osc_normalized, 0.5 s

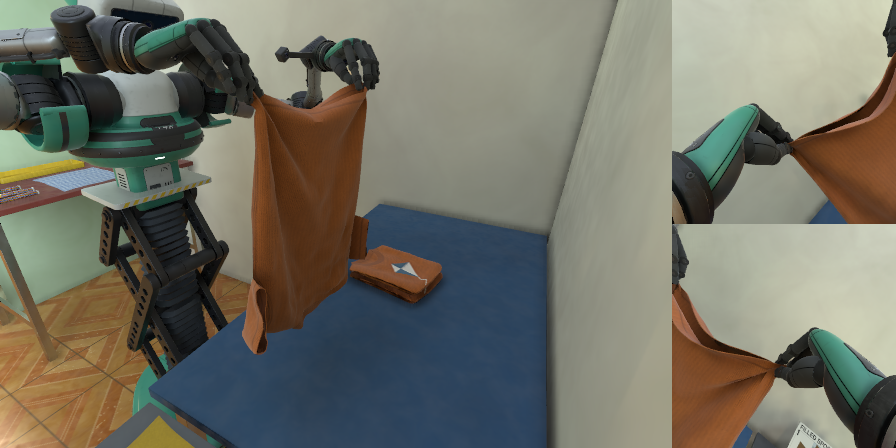R 568 -151 555, 64 31 -70, 64 30 71, 0, tips 16 42 125, 22 54 127, 3 45 125, -12 47 122, -27 49 109. L 569 148 555, 64 -28 -71, -64 30 -70, 0, tips 15 -43 124, 22 -50 125, 5 -50 126, -12 -47 122, -28 -49 109. Base. Camera 943 -499 585, -50 76 -41, 83 56 1

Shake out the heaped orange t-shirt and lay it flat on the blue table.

[0.002, -0.002, -0.001, 0.000, 0.000, 0.000, 1.00, 0.000, 0.000, 0.000, 0.000, 0.000, 0.000, 0.000, 0.000, 0.000, 0.000, 0.000, 0.000, 0.000, 0.000, 0.000, 0.002, -0.002, -0.001, 0.000, 0.000, 0.000, 1.00, 0.000, 0.000, 0.000, 0.000, 0.000, 0.000, 0.000, 0.000, 0.000, 0.000, 0.000, 0.000, 0.000, 0.000, 0.000, 0.160, -0.313, 0.109]
